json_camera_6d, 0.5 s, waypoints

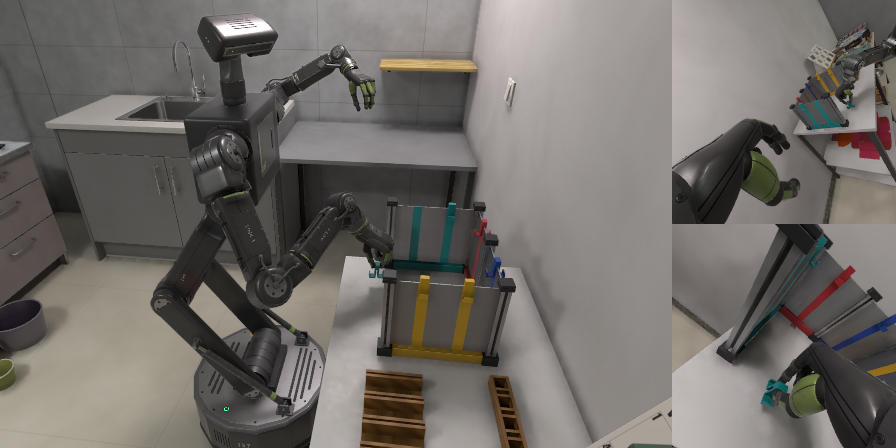R 120 115 1230, 0 86 50, 100 3 -5, 0, tips 15 35 124, 16 56 126, 7 44 69, -10 40 62, -21 40 55. L 97 -421 1536, 19 96 22, -51 -9 85, 44, tips 15 -17 124, 23 -76 125, 6 -76 125, -10 -40 66, -21 -39 60. Base. Camera 793, 0 -87 -50
{"right": {"position": [0.120, 0.115, 1.230], "rotation": [0.058, -0.501, 0.863, 0.998, 0.030, -0.049], "gripper": 0.000, "thumb": [0.015, 0.035, 0.124], "index": [0.016, 0.056, 0.126], "middle": [0.007, 0.044, 0.069], "ring": [-0.010, 0.040, 0.062], "little": [-0.021, 0.040, 0.055]}, "left": {"position": [0.097, -0.421, 1.536], "rotation": [-0.835, 0.279, -0.474, -0.515, -0.092, 0.852], "gripper": 0.044, "thumb": [0.015, -0.017, 0.124], "index": [0.023, -0.076, 0.125], "middle": [0.006, -0.076, 0.125], "ring": [-0.010, -0.040, 0.066], "little": [-0.021, -0.039, 0.060]}, "base": [0.000, 0.000, 0.000]}

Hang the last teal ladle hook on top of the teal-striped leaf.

{"right": {"position": [0.132, 0.050, 1.200], "rotation": [-0.320, -0.477, 0.818, 0.947, -0.156, 0.280], "gripper": 0.000, "thumb": [0.016, 0.047, 0.120], "index": [0.018, 0.044, 0.122], "middle": [0.007, 0.044, 0.065], "ring": [-0.010, 0.041, 0.057], "little": [-0.021, 0.039, 0.052]}, "left": {"position": [0.097, -0.421, 1.536], "rotation": [-0.835, 0.279, -0.475, -0.515, -0.092, 0.852], "gripper": 0.045, "thumb": [0.015, -0.016, 0.124], "index": [0.023, -0.076, 0.125], "middle": [0.006, -0.076, 0.125], "ring": [-0.010, -0.040, 0.065], "little": [-0.021, -0.039, 0.060]}, "base": [0.000, 0.000, 0.000]}
